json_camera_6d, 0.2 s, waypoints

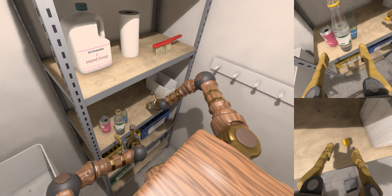R 37 43 1099, -31 2 95, 93 -21 31, 52. L -127 204 830, -45 -18 88, 88 -28 39, 85. Camera 836, 6 -74 -67
{"right": {"position": [0.037, 0.043, 1.099], "rotation": [-0.201, -0.978, -0.048, 0.929, -0.206, 0.308], "gripper": 0.052}, "left": {"position": [-0.127, 0.204, 0.830], "rotation": [-0.172, -0.943, -0.286, 0.879, -0.278, 0.388], "gripper": 0.085}}

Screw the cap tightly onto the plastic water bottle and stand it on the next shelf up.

{"right": {"position": [0.036, 0.027, 1.130], "rotation": [-0.189, -0.982, -0.031, 0.938, -0.190, 0.291], "gripper": 0.052}, "left": {"position": [-0.123, 0.199, 0.836], "rotation": [-0.173, -0.942, -0.286, 0.880, -0.279, 0.386], "gripper": 0.085}}
